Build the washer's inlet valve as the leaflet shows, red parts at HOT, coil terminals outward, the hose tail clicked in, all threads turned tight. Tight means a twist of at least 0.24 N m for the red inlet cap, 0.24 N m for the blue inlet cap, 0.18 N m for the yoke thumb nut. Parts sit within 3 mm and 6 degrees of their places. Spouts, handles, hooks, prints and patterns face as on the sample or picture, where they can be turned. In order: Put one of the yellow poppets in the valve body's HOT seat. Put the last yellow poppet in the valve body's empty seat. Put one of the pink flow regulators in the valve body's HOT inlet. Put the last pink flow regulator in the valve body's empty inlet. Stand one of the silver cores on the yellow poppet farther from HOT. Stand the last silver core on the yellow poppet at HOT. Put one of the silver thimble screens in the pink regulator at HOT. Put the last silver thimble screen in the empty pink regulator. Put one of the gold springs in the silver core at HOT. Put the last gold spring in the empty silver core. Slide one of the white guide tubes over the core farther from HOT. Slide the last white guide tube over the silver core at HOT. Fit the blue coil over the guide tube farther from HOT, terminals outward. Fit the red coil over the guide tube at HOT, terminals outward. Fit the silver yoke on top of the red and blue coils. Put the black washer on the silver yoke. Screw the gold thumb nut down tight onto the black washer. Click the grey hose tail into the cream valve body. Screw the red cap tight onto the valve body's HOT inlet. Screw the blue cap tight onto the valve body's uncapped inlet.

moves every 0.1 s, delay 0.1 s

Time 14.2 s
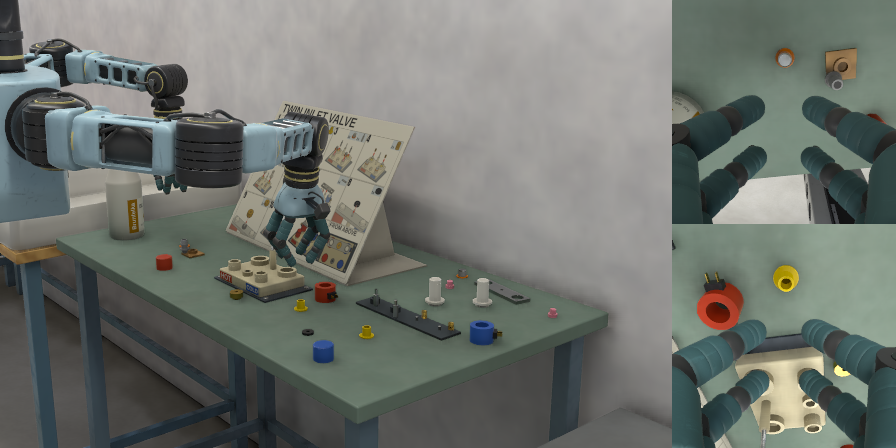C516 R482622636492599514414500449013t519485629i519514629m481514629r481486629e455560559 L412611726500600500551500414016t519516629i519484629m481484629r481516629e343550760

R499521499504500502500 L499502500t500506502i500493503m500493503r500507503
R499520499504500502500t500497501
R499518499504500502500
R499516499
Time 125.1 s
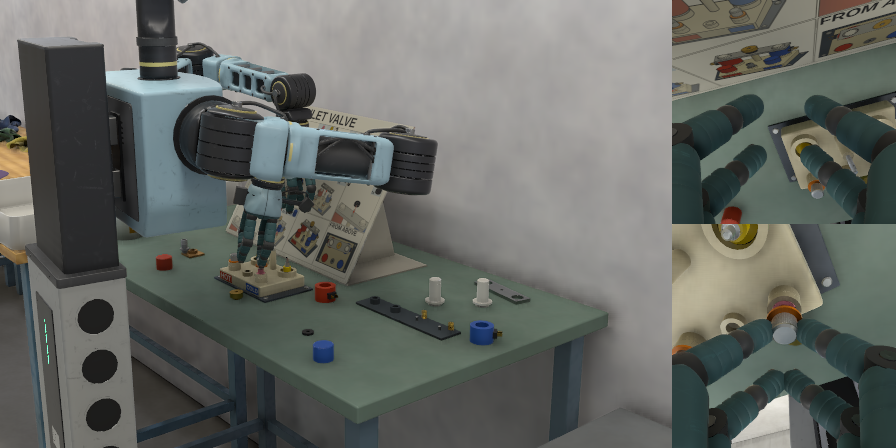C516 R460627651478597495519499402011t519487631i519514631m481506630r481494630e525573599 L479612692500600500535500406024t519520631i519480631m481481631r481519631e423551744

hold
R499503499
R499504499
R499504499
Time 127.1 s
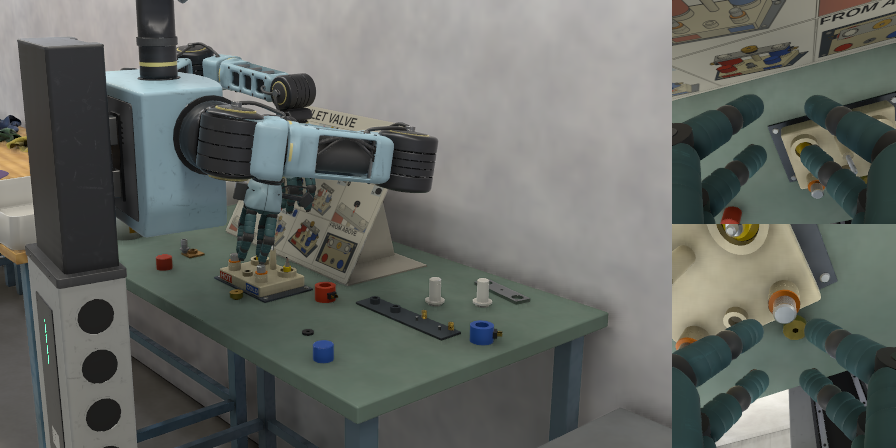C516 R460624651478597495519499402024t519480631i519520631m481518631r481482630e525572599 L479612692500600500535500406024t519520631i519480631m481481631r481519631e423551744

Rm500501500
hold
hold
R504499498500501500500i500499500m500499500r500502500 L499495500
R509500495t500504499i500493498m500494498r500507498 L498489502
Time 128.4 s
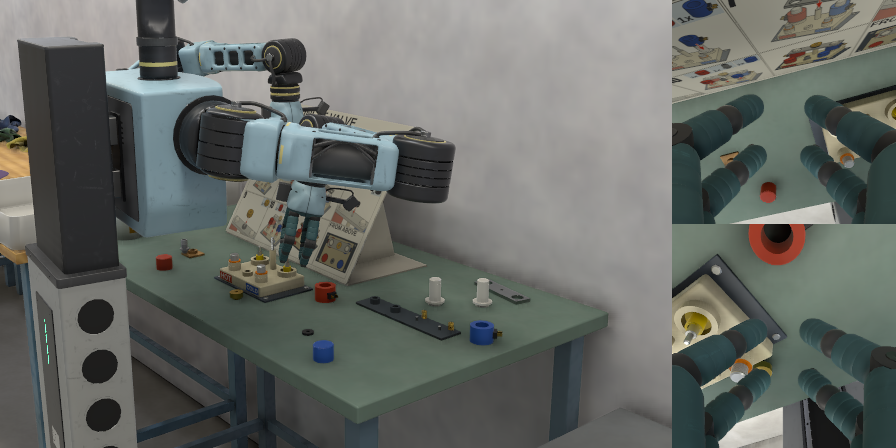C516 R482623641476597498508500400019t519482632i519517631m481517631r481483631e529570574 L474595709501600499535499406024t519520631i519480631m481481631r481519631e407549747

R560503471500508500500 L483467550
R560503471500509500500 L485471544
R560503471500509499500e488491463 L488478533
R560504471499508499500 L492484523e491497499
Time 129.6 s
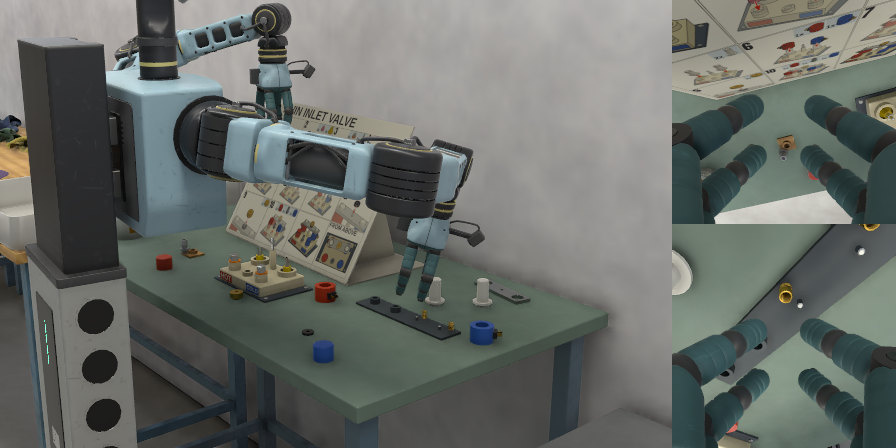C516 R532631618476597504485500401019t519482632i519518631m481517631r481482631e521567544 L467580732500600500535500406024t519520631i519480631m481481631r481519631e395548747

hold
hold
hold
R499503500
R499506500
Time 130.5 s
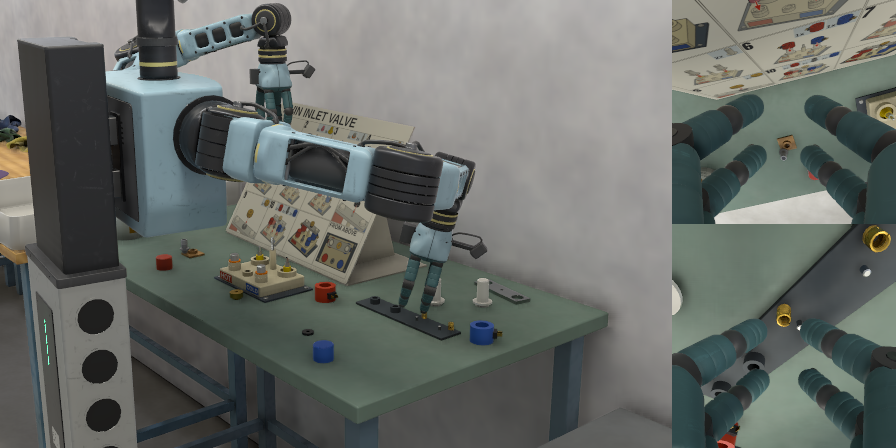C516 R533636618476597504484500401019t519482632i519518631m481517631r481482631e521568544 L467581732500600500535500406024t519520631i519480631m481481631r481519631e395548747

R499508500
hold
hold
hold
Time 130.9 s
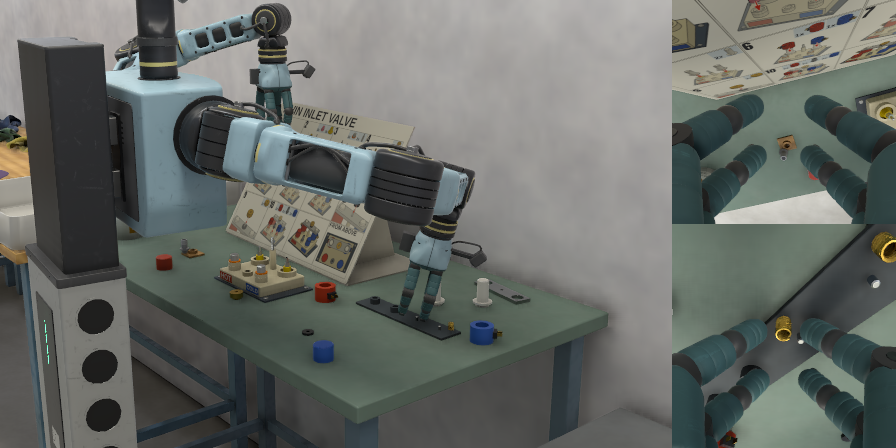C516 R532639618476597504485500401019t519482632i519518631m481517631r481482631e521570545 L467581732500600500535500406024t519520631i519480631m481481631r481519631e395548747

hold
Rt500506500i500495500m500495500r500506500
hold
Rt500506500i500495500m500495500
Rt500506500i500495500m500494500r500506500
Rt500506500i500495500m500495500r500506500
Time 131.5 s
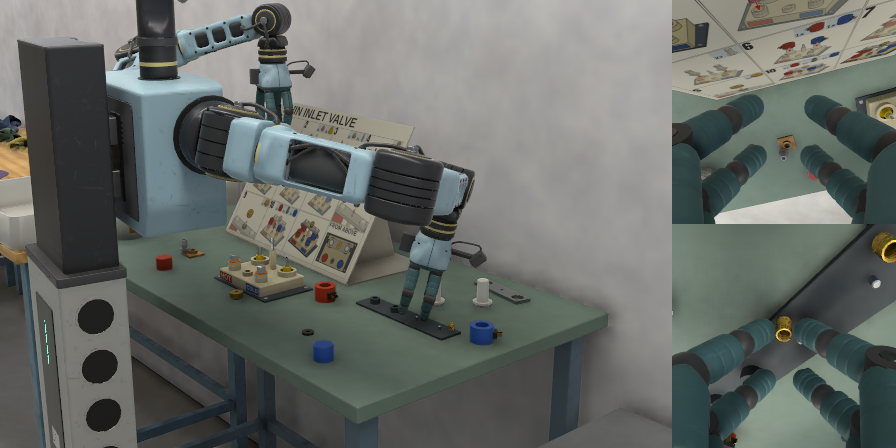C516 R532639618476597504485500401010t519488632i519514631m481513631r481487631e521570545 L467581732500600500535500406024t519520631i519480631m481481631r481519631e395548747

Rt500502500i500499500m500495500r500506500
Rt500500499m500494500r500506500
Rt500505498i500495498m500497499r500503499
Rt500508497i500490496m500494497r500506497
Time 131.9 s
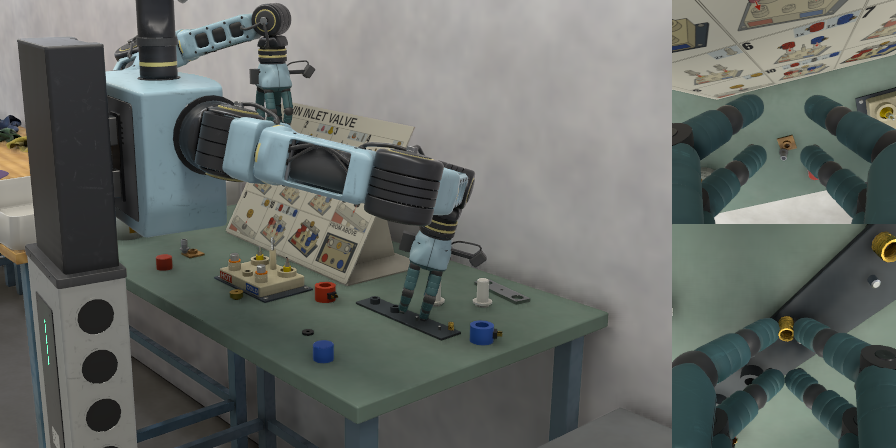C516 R532639618476597504485500401007t519490632i519513632m481508631r481493632e521570545 L467581732500600500535500406024t519520631i519480631m481481631r481519631e395548747

hold
R499499499
R499497499
R499493499
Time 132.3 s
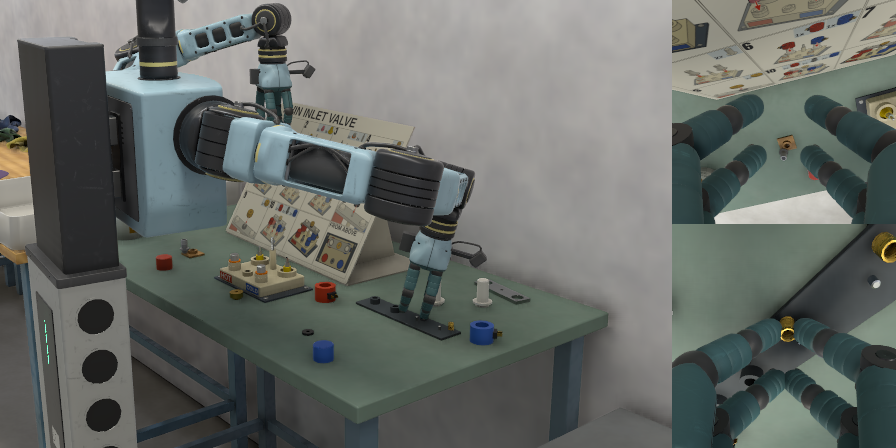C516 R532639618476597504485500401005t519492631i519513632m481507631r481494631e521570545 L467581732500600500535500406024t519520631i519480631m481481631r481519631e395548747

R499488500
R499484500
R500482500
R500483499
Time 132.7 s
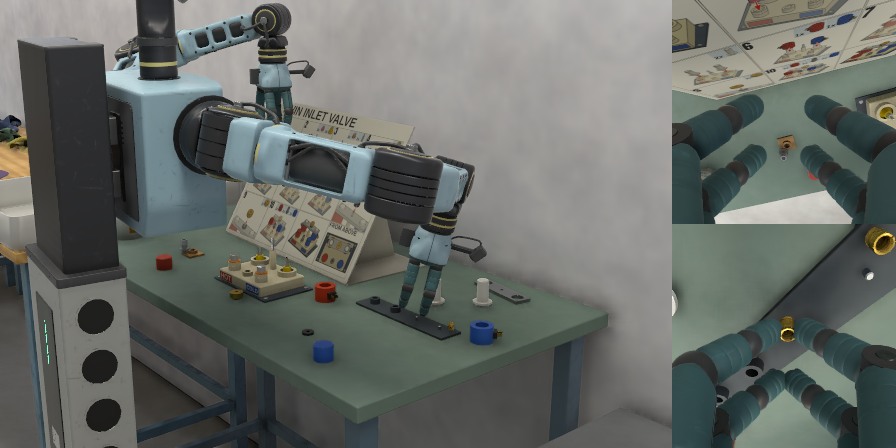C516 R532636618476597504484500401005t519492631i519513632m481507631r481494631e520569544 L467581732500600500535500406024t519520631i519480631m481481631r481519631e395548747

R500486499
hold
R499495500
hold
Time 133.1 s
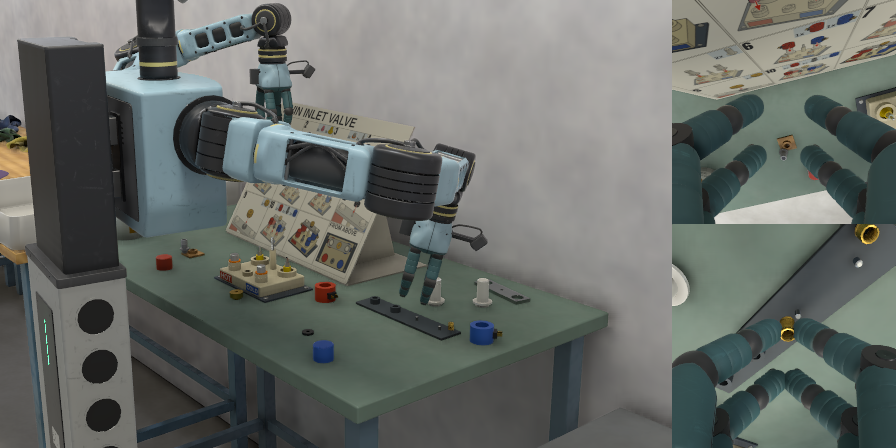C516 R532631618476597504484500401005t519492631i519513632m481507631r481494631e520568544 L467581732500600500535500406024t519520631i519480631m481481631r481519631e395548747

hold
hold
R499494499
R499488500
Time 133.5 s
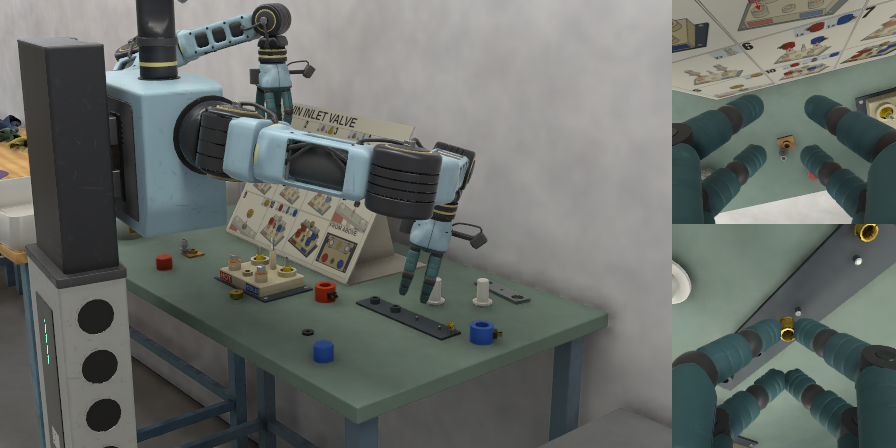C516 R532631618476597504485500401005t519492631i519513632m481507631r481494631e520567544 L467581732500600500535500406024t519520631i519480631m481481631r481519631e395548747

R496477503
R491467508
R481463520
R471464531
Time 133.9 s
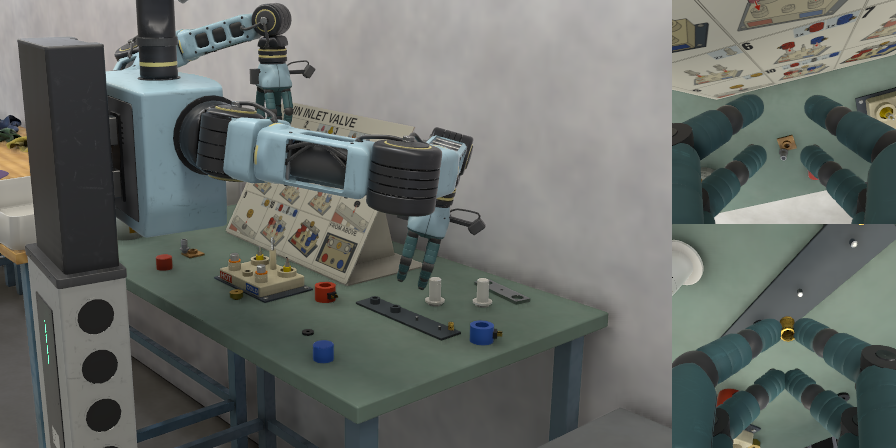C516 R531624619476597504484501401005t519492631i519513632m481507631r481494631e521566544 L467580732500600500535500406024t519520631i519480631m481481631r481519631e395548747

R462473542
R456482547
R453490550e516499546
R451495551e514499552
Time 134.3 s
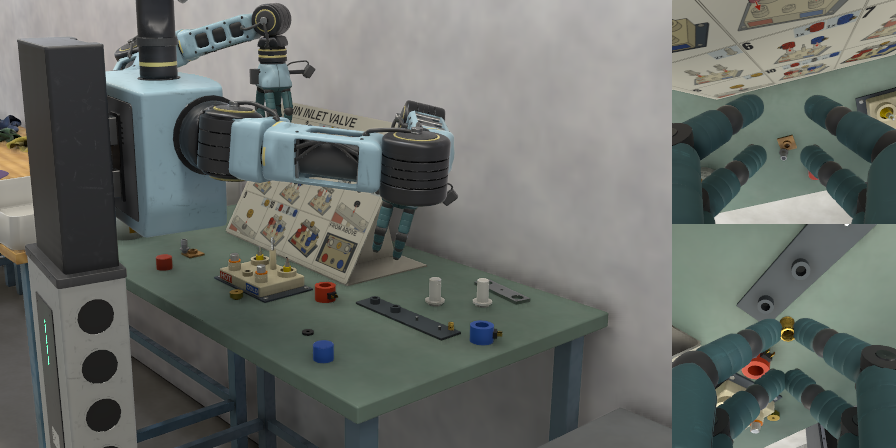C516 R520615632476597504485500401005t519492631i519513632m481507631r481494631e525565552 L467581732500600500535500406024t519520631i519480631m481481631r481519631e395548747

R449498550500501500500e512498553
R447499548
R446500546
R445499544
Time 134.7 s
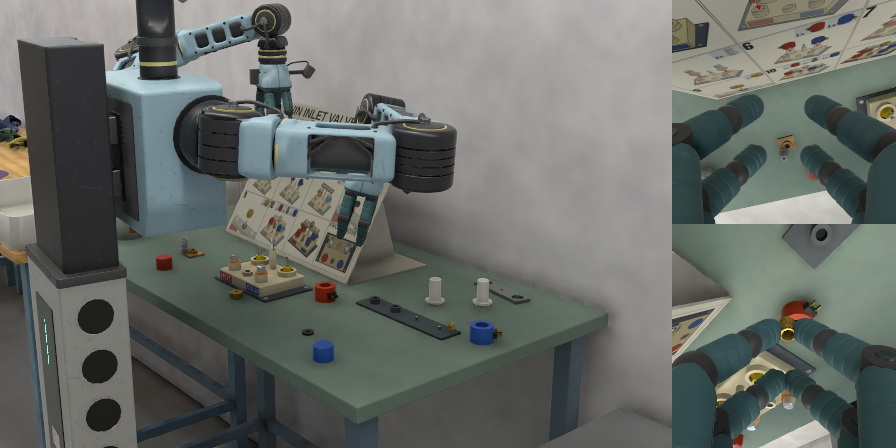C516 R504615648477597503484499401005t519492631i519513632m481507631r481494631e529564569 L467581732500600500535500406024t519520631i519480631m481481631r481519631e395548747

R443500542 L499499499
R441500540
R439501538
R438501537
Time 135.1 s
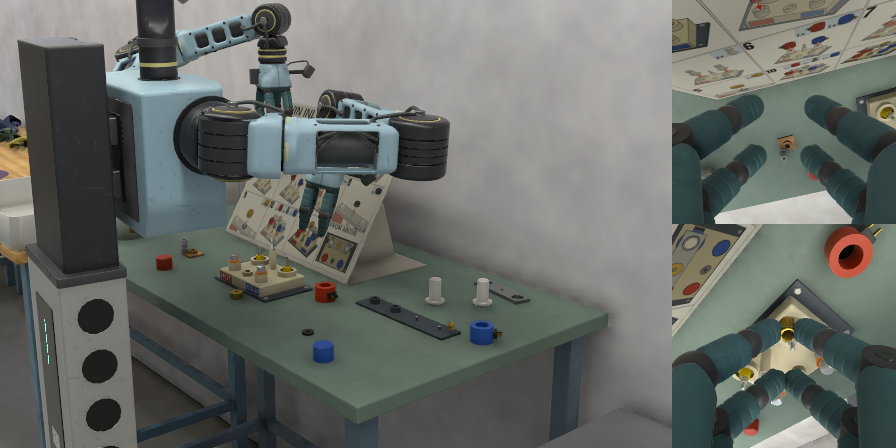C516 R486615662477597503484499401005t519492631i519513632m481507631r481494631e529564588 L467581732500600500535500406024t519520631i519480631m481481631r481519631e395548747

R438504536
R440507534
R447514529
R457520523
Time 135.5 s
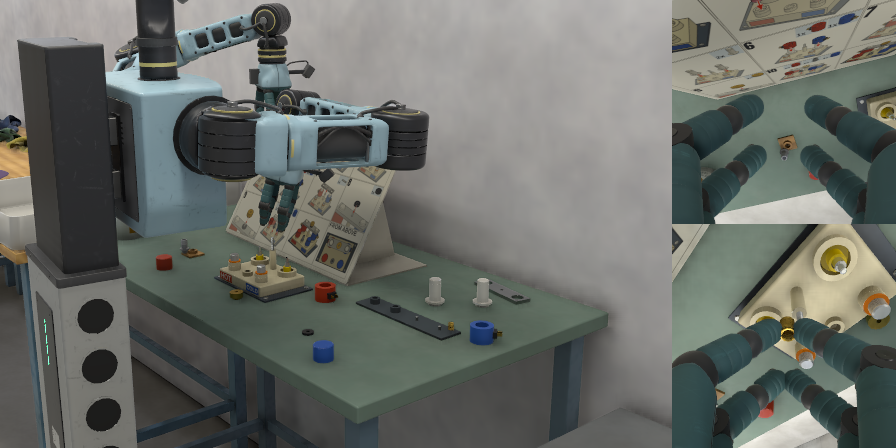C516 R467616674477597503484499401005t519492631i519513632m481507631r481494631e523565607 L467581732500600500535500406024t519520631i519480631m481481631r481519631e395548747

R472522515
R485519508
R494513503t500505499i500489496
hold
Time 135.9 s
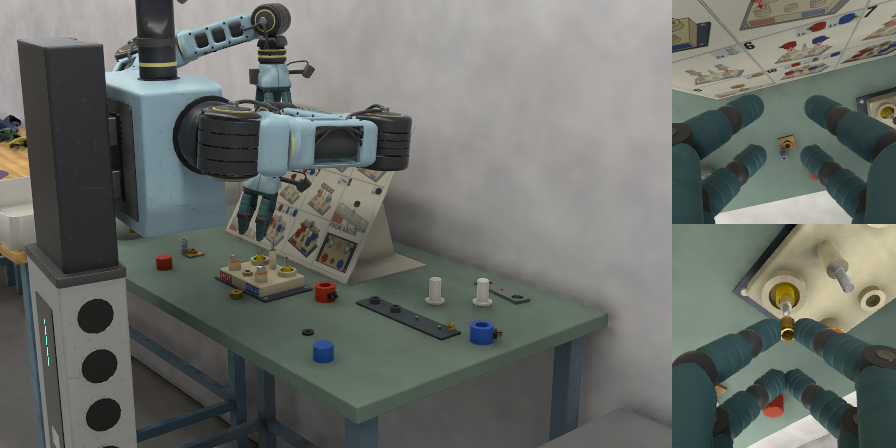C516 R458622679476597503484499401005t519492631i519513632m481507631r481494631e517567616 L467581732500600500535500406024t519520631i519480631m481481631r481519631e395548747

R499502499
hold
hold
R500501498
R501502498501500500500
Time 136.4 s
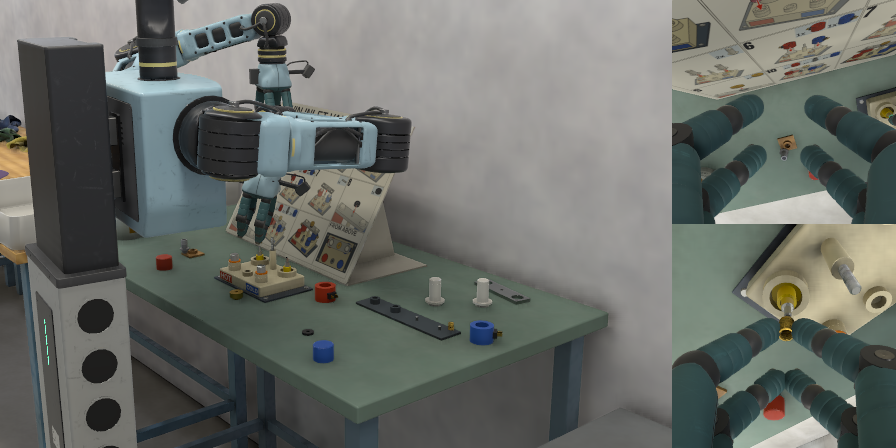C516 R458623680476597504484500401005t519491633i519512632m481507631r481494631e517568617 L467581732500600500535500406024t519520631i519480631m481481631r481519631e395548747

R501503498
R500504498
R500504498
R500504499
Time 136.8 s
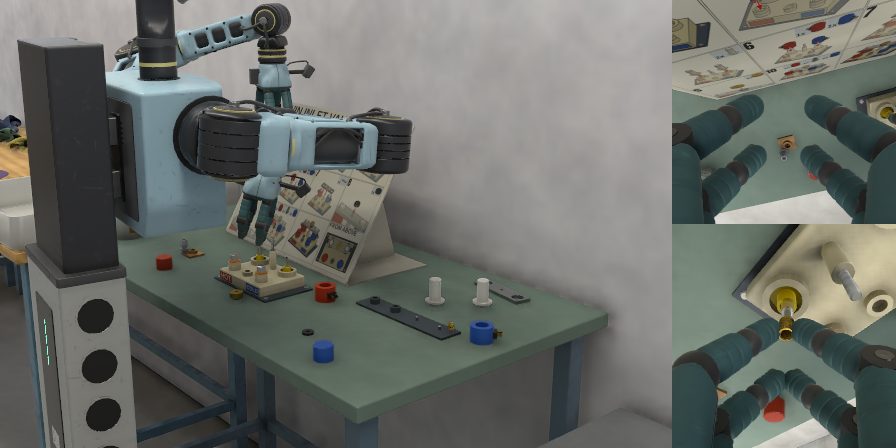C516 R458624679476597504484501401005t519491633i519512632m481507631r481494631e517569616 L467581732500600500535500406024t519520631i519480631m481481631r481519631e395548747

R500504499
R500505499
R499505499
R499504499
